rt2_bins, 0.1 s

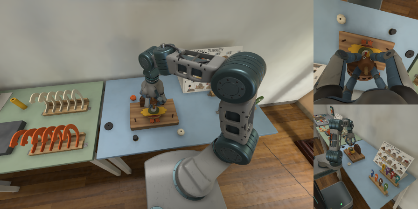R 423 118 199, 0 -1 -100, 54 84 0, 40, tips 0 -29 157, 30 0 157, 0 30 158, -29 0 157. Base. Head -7 54. Camera 12 153 743, 58 -8 -81, -13 -99 0

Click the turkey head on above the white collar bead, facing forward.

0 127 128 126 129 129 128 214 128 128 128 128 128 128 128 128 128 128 128 128 128 128 128 128 128
